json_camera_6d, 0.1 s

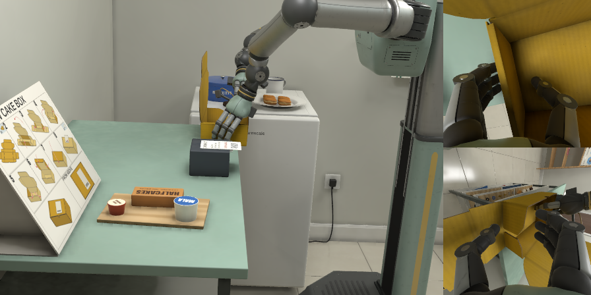R 69 -151 2134, -9 81 -58, 10 -57 -82, 62, tips 0 -40 145, 23 40 147, 0 39 147, -23 39 146. L 10 -35 1908, -44 86 26, 33 -11 94, 51, tips 0 34 144, 23 -34 147, 0 -34 146, -23 -35 147. Base. Camera 559, 4 -95 -30
{"right": {"position": [0.069, -0.151, 2.134], "rotation": [0.991, 0.129, 0.036, 0.104, -0.570, -0.815], "gripper": 0.062, "thumb": [0.000, -0.040, 0.145], "index": [0.023, 0.040, 0.147], "middle": [0.000, 0.039, 0.147], "ring": [-0.023, 0.039, 0.146]}, "left": {"position": [0.010, -0.035, 1.908], "rotation": [-0.833, -0.499, 0.238, 0.333, -0.109, 0.937], "gripper": 0.051, "thumb": [0.000, 0.034, 0.144], "index": [0.023, -0.034, 0.147], "middle": [0.000, -0.034, 0.146], "ring": [-0.023, -0.035, 0.147]}, "base": [0.000, 0.000, 0.000]}

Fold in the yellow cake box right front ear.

{"right": {"position": [0.094, -0.148, 2.160], "rotation": [0.928, 0.351, 0.129, 0.292, -0.464, -0.836], "gripper": 0.064, "thumb": [0.000, -0.041, 0.145], "index": [0.023, 0.040, 0.146], "middle": [0.000, 0.040, 0.147], "ring": [-0.023, 0.040, 0.146]}, "left": {"position": [0.009, -0.020, 1.911], "rotation": [-0.835, -0.492, 0.244, 0.323, -0.080, 0.943], "gripper": 0.069, "thumb": [0.000, 0.051, 0.146], "index": [0.023, -0.035, 0.147], "middle": [0.000, -0.035, 0.146], "ring": [-0.023, -0.035, 0.147]}, "base": [0.000, 0.000, 0.000]}
